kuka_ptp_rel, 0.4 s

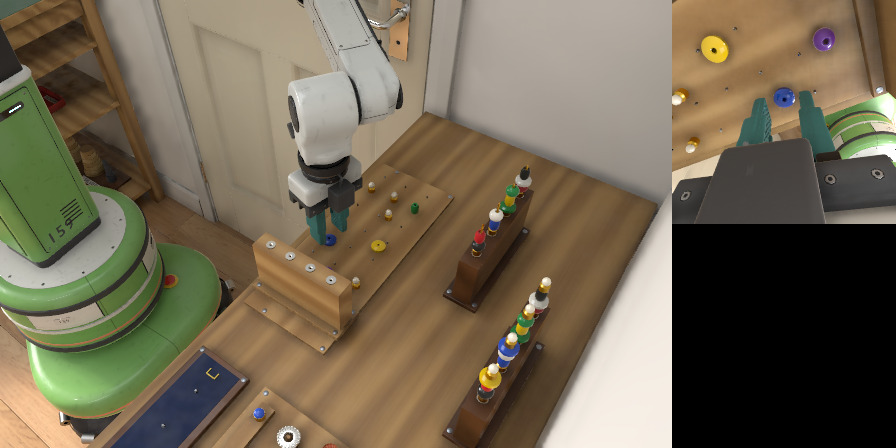R joints -75 65 112 106 -59 -78 -20, 675 86 33, 0 0 -100, -32 -95 0, 30. Torso joints 571. Base. Camera 1015 -381 688, -38 55 -75, 84 54 -3

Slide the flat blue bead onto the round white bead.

PTP_REL {A1 0.11, A2 -1.31, A3 1.04, A4 -1.91, A5 1.24, A6 1.34, A7 0.74}
